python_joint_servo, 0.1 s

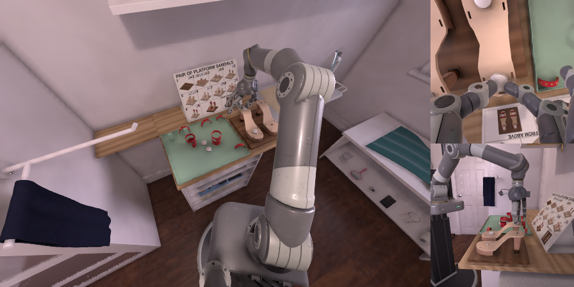R joints 2 46 19 68 -38 81 -115, 731 105 143, 0 0 -100, -33 95 -1, 9, tips 0 -19 175, 30 94 176, 0 13 177, -30 98 175. Torso joints 814. Camera 10 167 757, 57 9 -82, 15 -99 0
arm.servo_j([0.028, 0.802, 0.327, 1.180, -0.659, 1.414, -2.008])
arm.gripper.move(0.009)
arm.move_thumb(0.000, -0.019, 0.175)
arm.move_index(0.030, 0.094, 0.176)
arm.move_middle(0.000, 0.013, 0.177)
arm.move_ring(-0.030, 0.098, 0.175)
torso.move(0.814)

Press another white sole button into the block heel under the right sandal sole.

arm.servo_j([0.028, 0.809, 0.328, 1.179, -0.657, 1.411, -2.009])
arm.gripper.move(0.000)
arm.move_thumb(0.000, -0.013, 0.173)
arm.move_index(0.030, 0.095, 0.177)
arm.move_middle(0.000, 0.001, 0.173)
